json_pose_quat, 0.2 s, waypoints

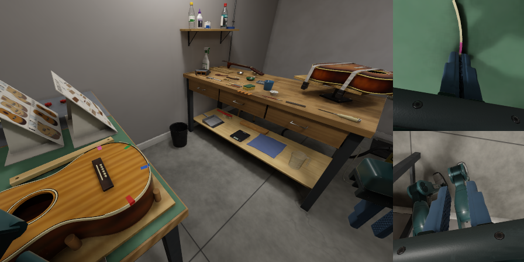R 331 -220 165, 1 0 -100, -18 -98 0, 22. L 65 778 18, 0 0 -100, -36 93 0, 2. Base. Camera 114 27 450, 79 26 -56, 31 -95 0
{"right": {"position": [0.331, -0.220, 0.165], "rotation": [0.001, 0.996, -0.089, 0.006], "gripper": 0.022}, "left": {"position": [0.065, 0.778, 0.018], "rotation": [0.001, 0.181, -0.983, -0.001], "gripper": 0.002}, "base": [0.000, 0.000, 0.000]}

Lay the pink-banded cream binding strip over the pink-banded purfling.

{"left": {"position": [0.066, 0.777, 0.026], "gripper": 0.000}}
